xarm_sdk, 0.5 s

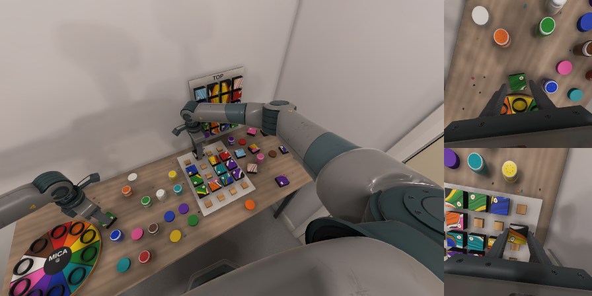R 689 -129 886, 0 0 -100, 99 11 0, 49. L 528 325 876, 0 -1 -100, -79 -61 1, 62. Base. Camera 128 -27 1584, 59 -25 -77, -39 -92 0
right.set_servo_cartesian([688.8, -129.3, 886.3, 179.9, -0.1, 96.6])
right.set_gripper_position(327)
left.set_servo_cartesian([527.7, 325.1, 875.6, 179.6, -0.4, -52.5])
left.set_gripper_position(413)
base.move(0.0, 0.0, 0.0)

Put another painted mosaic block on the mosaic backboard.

right.set_servo_cartesian([689.9, -126.3, 879.1, 180.2, -0.1, 95.7])
right.set_gripper_position(260)
left.set_servo_cartesian([527.8, 328.9, 864.6, 179.9, 0.0, -52.5])
base.move(0.0, -0.1, 0.0)
